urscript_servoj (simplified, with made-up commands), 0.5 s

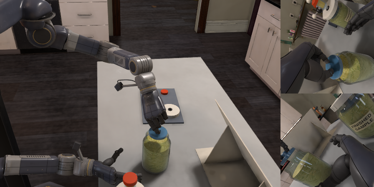R joints 36 4 -78 69 62 33 36, 521 41 89, 64 77 -3, 77 -64 0, 96, tips 15 -24 116, 21 118 117, 4 118 118, -13 119 114, -28 115 94. L joints 44 63 -74 86 67 -60 -43, 588 138 198, 36 13 -92, -34 94 0, 5, tips 15 -34 124, 15 -63 125, 7 -45 63, -10 -43 56, -22 -42 51. Torso joints 645. Base. Camera 766 -584 856, -27 78 -57, 94 34 2
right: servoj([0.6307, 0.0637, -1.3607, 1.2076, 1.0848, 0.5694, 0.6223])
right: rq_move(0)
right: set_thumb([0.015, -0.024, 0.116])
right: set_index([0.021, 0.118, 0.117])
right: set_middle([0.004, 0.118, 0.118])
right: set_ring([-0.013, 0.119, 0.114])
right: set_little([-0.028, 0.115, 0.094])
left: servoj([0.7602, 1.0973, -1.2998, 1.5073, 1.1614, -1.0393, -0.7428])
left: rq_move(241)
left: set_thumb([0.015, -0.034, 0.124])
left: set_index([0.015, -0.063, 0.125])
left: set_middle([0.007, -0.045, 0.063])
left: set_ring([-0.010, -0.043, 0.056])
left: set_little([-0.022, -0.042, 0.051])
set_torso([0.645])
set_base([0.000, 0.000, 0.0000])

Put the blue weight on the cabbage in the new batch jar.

right: set_thumb([0.016, -0.024, 0.116])
right: set_middle([0.004, 0.119, 0.118])
right: set_ring([-0.013, 0.119, 0.115])
left: servoj([0.7793, 1.0364, -1.3254, 1.4907, 1.1384, -0.9955, -0.7846])
left: rq_move(255)
left: set_thumb([0.016, -0.047, 0.120])
left: set_index([0.017, -0.050, 0.121])
left: set_middle([0.007, -0.045, 0.062])
left: set_little([-0.021, -0.041, 0.052])
set_base([0.000, 0.000, 0.0002])
